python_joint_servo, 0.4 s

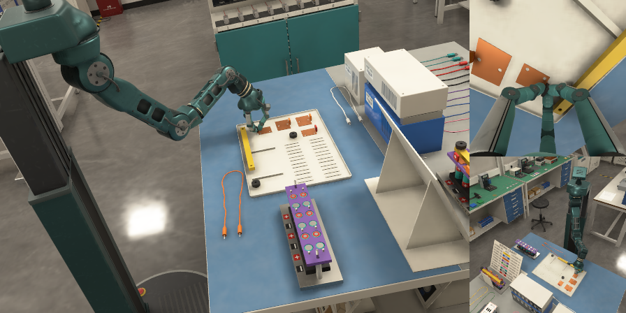R joints -29 30 79 -24 -77 -142, 549 216 26, 0 1 -100, -99 17 0, 3, tips 0 -13 152, 7 4 150, -7 4 150. Torso joints 671. Base. Camera 202 -1139 880, 15 81 -57, 94 -29 -18
arm.servo_j([-0.515, 0.519, 1.375, -0.425, -1.338, -2.476])
arm.gripper.move(0.003)
arm.move_thumb(0.000, -0.013, 0.152)
arm.move_index(0.007, 0.004, 0.150)
arm.move_middle(-0.007, 0.004, 0.150)
torso.move(0.671)
base.move(0.000, 0.000, 0.000)

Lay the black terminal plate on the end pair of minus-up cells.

arm.servo_j([-0.514, 0.526, 1.406, -0.420, -1.372, -2.492])
arm.gripper.move(0.000)
arm.move_thumb(0.000, 0.000, 0.145)
arm.move_index(-0.002, -0.003, 0.144)
arm.move_middle(0.002, -0.004, 0.145)
